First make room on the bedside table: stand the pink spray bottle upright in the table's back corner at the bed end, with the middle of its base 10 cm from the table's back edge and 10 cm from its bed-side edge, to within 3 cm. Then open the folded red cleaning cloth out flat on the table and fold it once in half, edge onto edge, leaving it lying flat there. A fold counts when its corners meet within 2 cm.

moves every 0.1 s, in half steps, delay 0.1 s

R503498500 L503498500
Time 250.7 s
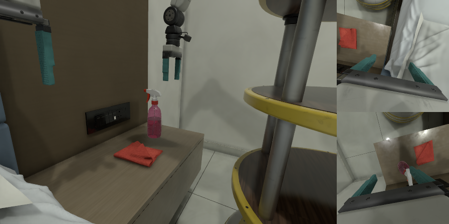C515 R504514456500600500454500411110e545372430 L434510320500600500454500411110e486371308

R507498510 L509502511503502502500
R516498526 L518508530505504506500
R526500546 L528516553507506510500
R534500565 L539522573511508513500
R541498577 L545526580512510514500
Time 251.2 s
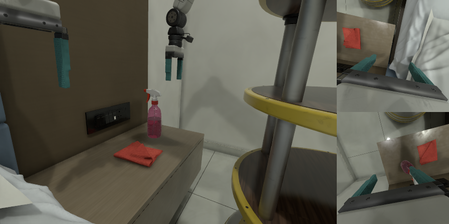C515 R509514466500600500454500411110e550373435 L439513331494600506450502413110e487370311

R542498578 L546526586514512515500
R541498577 L546528586514512515500
R537498572 L546528586514510515500
R531500560 L546526586515510516500
R524500542 L548526584515512516500
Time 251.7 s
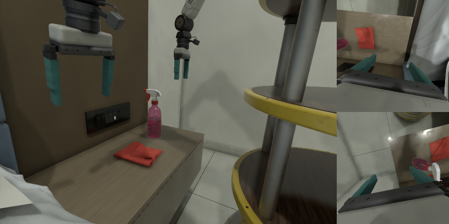C515 R519514484500600500454500411110e558377444 L451520352482597518442505419110e488371320

R513498522 L548526584514512515500
L548526587514510515500
R500498500 L546526586514510515500
L548526584514512515500
L549526585515512516500
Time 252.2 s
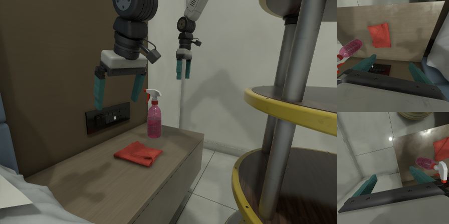C515 R521514489500600500454500411110e561379447 L464528376472590533433506426110e490379335

L548526587517510515500
L548526584514510515500
R501496498 L548524584514512515500
L549524585515512516500
L548524584515510516500
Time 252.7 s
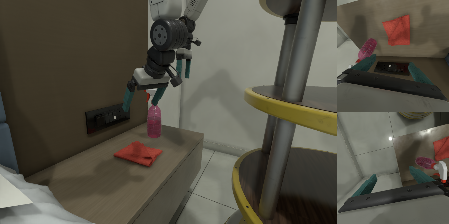C515 R521514489500600500454500411110e561379447 L477535400464580548424505435110e496393351

L548524584514510515500
L548524584514512515500
L547524581514510515500
L545522577514510515500
L538518563512508511500
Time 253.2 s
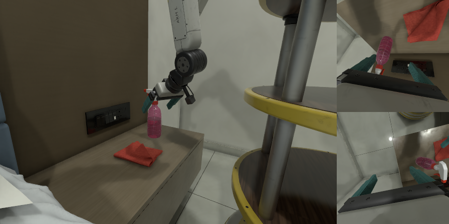C515 R521514489500600500454500411110e561379447 L491543426458566563417501444110e508412367

L527512544509506509500
L516504526
L507500510503502502500
hold
hold
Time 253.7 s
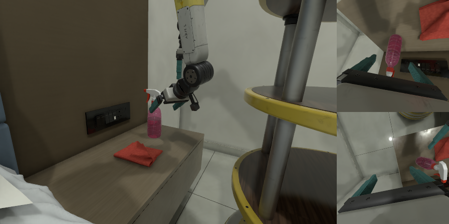C515 R521514489500600500454500411110e561379447 L495545432458561567415500447110e512418370

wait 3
R501496496 L501496496
hold
hold
L499500502
L492510511
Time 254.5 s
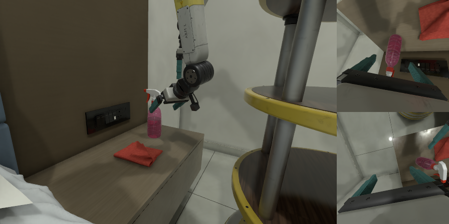C515 R521514488500600500454500411110e561379447 L495545432458561567415500447110e512417370

L484524525
L475536541
L469542549500500500494
L469540546
L472538542
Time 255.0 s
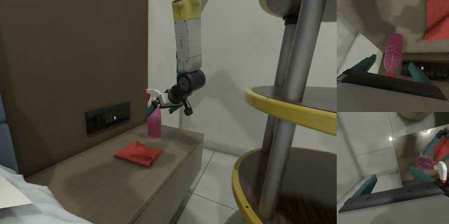C515 R521514488500600500454500411110e561379447 L490553441458561567415500447110e515426371

L474534538
L477532535
L482526529500500500495
L486520522
L492510511500500500497
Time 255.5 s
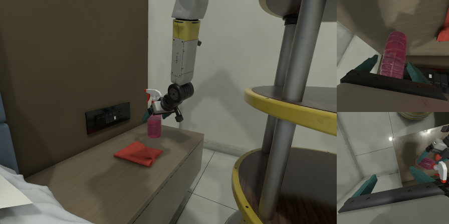C515 R521514488500600500454500411110e561378447 L483563451458562567415500447099e520441370

hold
hold
L501496498500500500495
hold
L501498498500500500495
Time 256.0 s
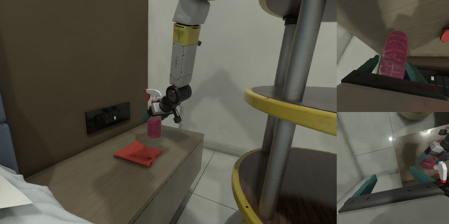C515 R521514488500600500454500411110e561379447 L482564453458562566415500447091e522443370

hold
L501498498500500500495
hold
L500498500502500501495
hold
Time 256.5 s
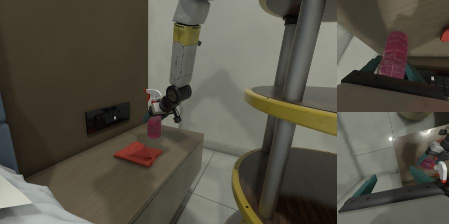C515 R521514488500600500454500411110e561379447 L482564453458562566415500447081e522443370

L500498497500500500495
hold
L501496498500500500495
hold
L501498498500500500495
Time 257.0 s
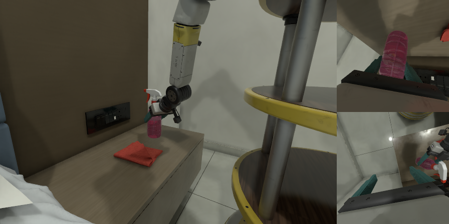C515 R521514488500600500454500411110e561379447 L482564453458562566415500447068e522443370

hold
L501498498500500500495
L501496498500500500504
hold
hold
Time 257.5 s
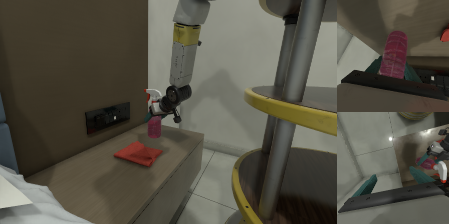C515 R521514488500600500454500411110e561379447 L482564453458562566415500447066e522443370

hold
hold
hold
hold
hold
L501494498
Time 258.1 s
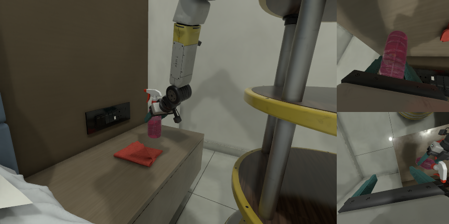C515 R521514488500600500454500411110e561378447 L482564453458562566415499447066e522443370

hold
hold
hold
L498472496
L494446491
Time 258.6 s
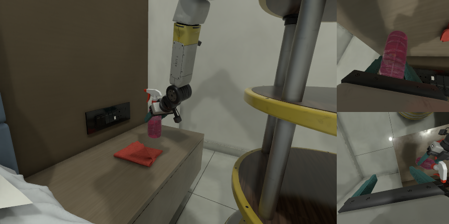C515 R521514488500600500454500411110e561378447 L482564453458562566415500447066e522443370

L482430477500496500500
L472428460501492498500
L454450437503488500500
L441478418502484501500
L436494408500482500500
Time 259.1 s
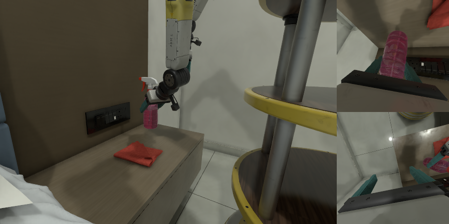C515 R521514488500600500454500411110e561378447 L475549445455562564418500442066e512425369

L434494410500480500500
L436496408500480500500
L436496408500480500500e464500454
L436498408500480500500
L436498408500480500500
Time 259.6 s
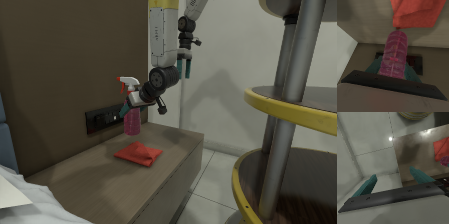C515 R521514488500600500454500411110e561378447 L456549418443562554432500427066e500422356

L436496408499480502500
L436494408499480502500
L437496410500480500500
L437498410500480500500
L437498410500480500500
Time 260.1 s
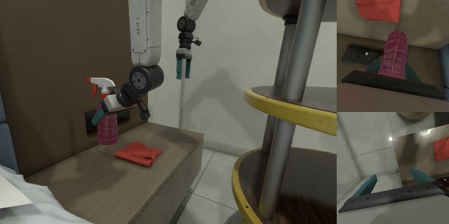C515 R521514488500600500454500411110e561379447 L438549393434562542447500415066e493421344

L437498410500482500500
L443508419502484501500
L454524431502488501500
L469542450500492500500
L482550467
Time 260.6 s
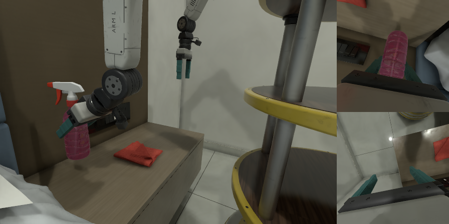C515 R521514488500600500454500411110e561379447 L423552374428561533459500409066e489425335

L490544483
L496532492
L500520497
L502514497
L504506498
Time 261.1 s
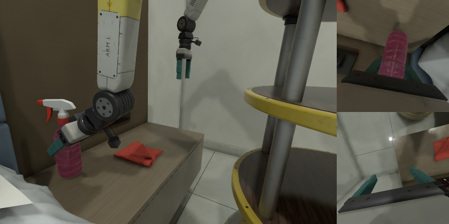C515 R521514488500600500454500411110e561378447 L420564369428562532460500408066e492438331

hold
hold
hold
hold
L500500500500500500538
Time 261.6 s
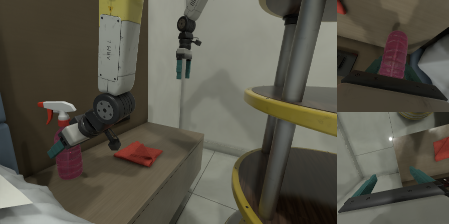C515 R521514488500600500454500411110e561379447 L420564369428562531460500408066e492438331

hold
L501500498
hold
hold
hold
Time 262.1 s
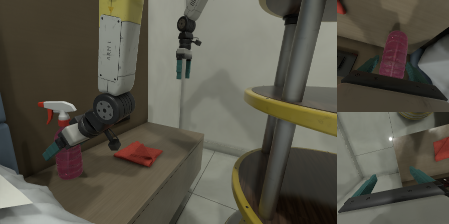C515 R521514488500600500454500411110e561379447 L420564369428562531460500408102e492439331

L501496498
hold
R498506489502500501493 L511488495
R494522474502500504500 L528474488
R490540453504500508480 L547458480
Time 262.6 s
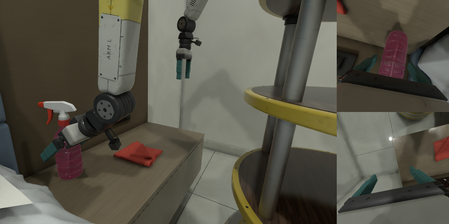C515 R521515488500600500454500411110e561379446 L421563368428562531460500408104e492437331

R484554437505500511500 L564446473
R481564427506500512471 L570446475497506498495
R481568424506500512500 L570458489491514496500
R479568423506500512487 L558478505486522495488
R479566423506500512500 L542498521483528493500
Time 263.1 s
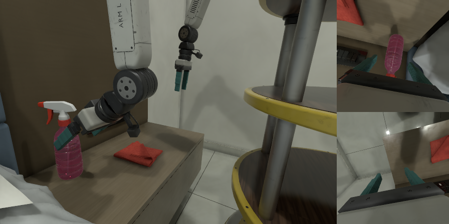C515 R516530471491599505454500411078e554383443 L437551363430564533456498410104e487420332

R481566424506500512487 L529510528481530491482
R480568426508500513500 L528514530480530490500
R479568423508500513487 L528512530480530490493
R479566423506500512500 L527512527480530493500
R480564426506500512488 L529512528481530491493
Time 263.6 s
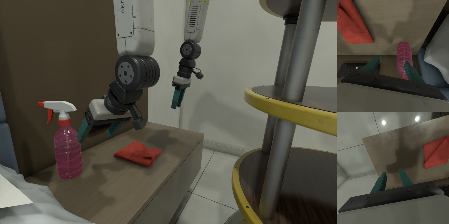C515 R510549451479597511454500411039e541397433 L446553370446575538432487427079e489414340

R482562430506500512500 L529512528480530490500
R485554439505500511494 L527510527480528490493
R489538455504500508500 L527510527480530490500
R493522472 L527510527481530491493
R497508488 L528512526481530491500
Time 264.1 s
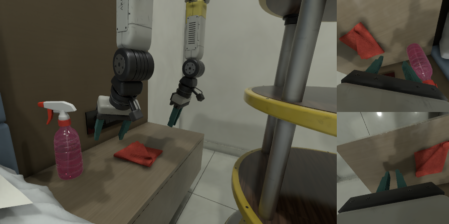C515 R505565433471594515454500411021e532413421 L453557378463586536414482452065e493412347

L528512526479530492493
L528510526479530492500
L528510526481530491493
L527510524481528491500
L527510524480528490493
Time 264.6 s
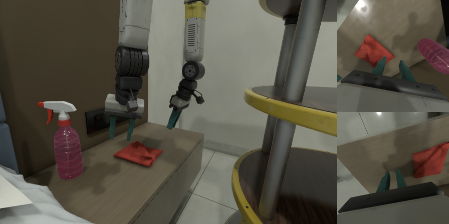C515 R505566432470594516454500411021e531414419 L461560385479594527403483482044e495412351

L528510526480530490500
L526510522481530491494
L525508523481530491500
L527508524481530491493
L527510524481530491500
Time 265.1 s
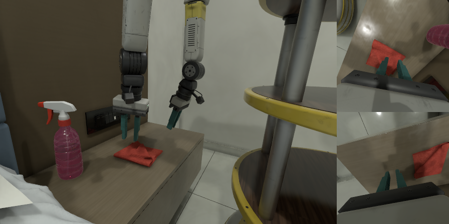C515 R505566432470594516454500411021e531414419 L468564392493599513401491513031e496417351

L524524518483526493497
L516544512489518495500
L510554507492510497500
L506550502
L503534500
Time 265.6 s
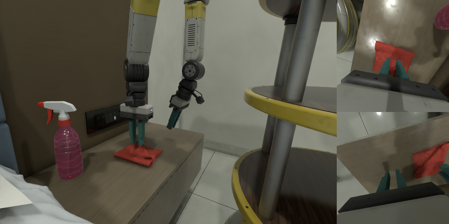C515 R505566432470594516454500411021e531414419 L473573396500600500406501533021e501433352

L501514498
hold
hold
hold
L501502498
L501506498502498501500
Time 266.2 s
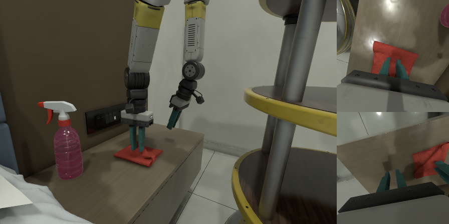C515 R505566432470594516454500411021e531414419 L473577396500600500406500534021e503439352

L503508500
L503508500
L503508500
L502508497
L502508497
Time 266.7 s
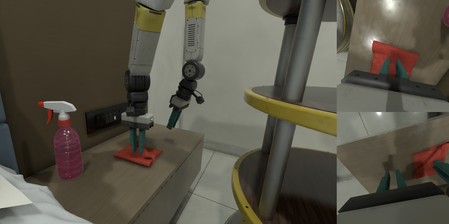C515 R505566432470594516454500411021e531414419 L473580397500600500406500533021e504442352

L501508498500500500500
L500508500
L501510498
L501510498
L501496498
